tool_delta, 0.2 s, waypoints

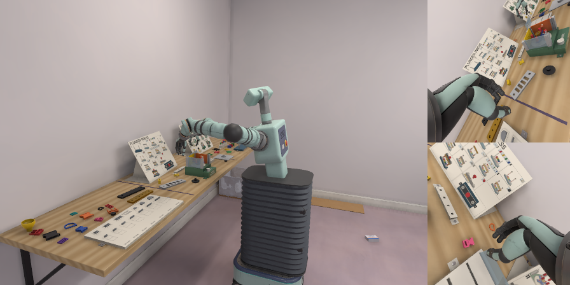R -150 535 2249, -1 100 0, -100 -1 5, 22, tips 13 22 104, 20 57 105, 5 57 105. L -182 436 1623, 0 100 0, 62 0 -78, 23, tips 12 -22 105, 20 -57 105, 6 -57 105. Base. Camera 687, 0 22 97, 100 -1 0

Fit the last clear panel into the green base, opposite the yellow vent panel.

R465504507500500517500t500499500i500500500m500500500 L500500500500500500499t500500500m500500500
